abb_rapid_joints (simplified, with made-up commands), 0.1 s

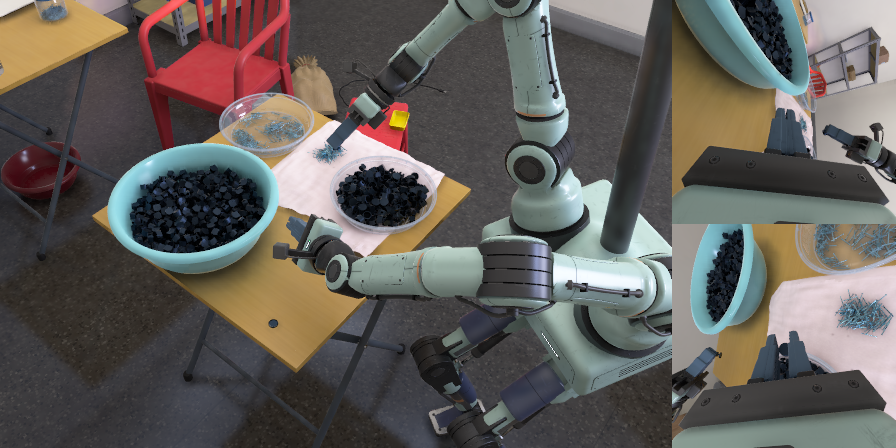R joints 51 -7 -5 130 79 37 95, 245 -441 118, 71 2 -70, -46 -74 -49, 17. L joints -15 49 16 92 83 28 92, 395 -237 104, 16 -93 -33, -53 -36 76, 1. Torso joints 179. Camera 588 573 975, -22 -65 -72, -95 32 0
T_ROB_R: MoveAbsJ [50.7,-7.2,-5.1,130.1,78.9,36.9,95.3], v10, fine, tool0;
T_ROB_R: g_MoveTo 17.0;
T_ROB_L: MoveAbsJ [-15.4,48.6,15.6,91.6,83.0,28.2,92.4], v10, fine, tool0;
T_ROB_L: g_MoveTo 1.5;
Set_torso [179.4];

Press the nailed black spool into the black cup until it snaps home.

T_ROB_R: MoveAbsJ [48.5,-7.1,-3.1,130.8,80.8,38.0,102.1], v200, fine, tool0;
T_ROB_R: g_MoveTo 0.0;
T_ROB_L: MoveAbsJ [-12.8,48.5,18.9,94.9,92.3,27.4,93.7], v150, fine, tool0;
T_ROB_L: g_MoveTo 0.0;
